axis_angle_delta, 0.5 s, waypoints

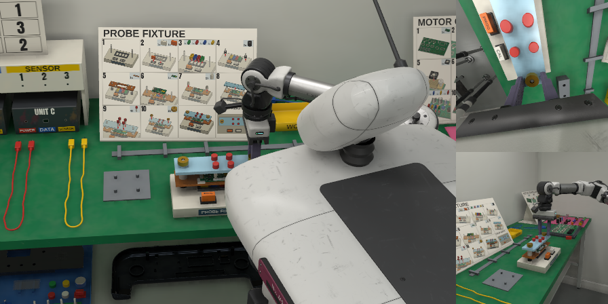R 681 -64 110, 0 0 -100, 97 -26 0, 34. Camera -642 568 1205, 74 -32 -60, -37 -93 3

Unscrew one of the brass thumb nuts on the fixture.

position: 0.0 0.1 -0.2; rotation: 0.09 -1.00 0.02 0.2; gripper: 3.6
